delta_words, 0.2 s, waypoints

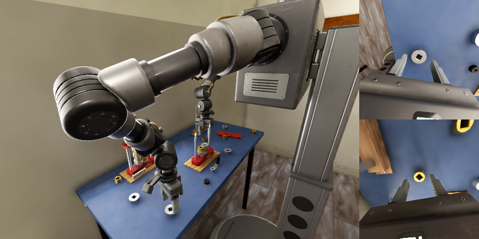R 142 506 993, 0 100 0, 84 0 -55, 54. L -59 505 450, 0 100 0, -58 0 81, 61. Base. Camera 553, -2 37 93, 100 5 0

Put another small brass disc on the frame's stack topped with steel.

R down 6 cw 1 close 5 L right 0 B500500500
